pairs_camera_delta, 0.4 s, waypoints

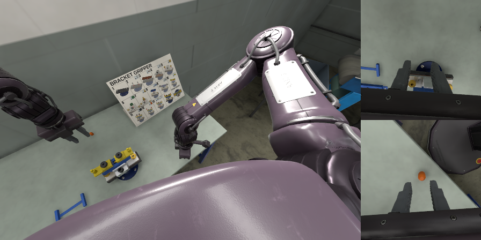R 21 166 619, 0 54 84, -6 84 -54, 30. L -409 70 496, 0 54 84, 77 -53 34, 34. Base. Camera 678, 0 -54 -84

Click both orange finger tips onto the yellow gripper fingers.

R: position x=+2 y=+9 z=+16 rotation rx=-0.1 ry=-5.4 rz=-8.6 | L: position x=-83 y=-9 z=+126 rotation rx=+0.4 ry=-14.3 rz=-21.9 grip=-6 | base forward=+0 left=+0 turn_left=+0.0
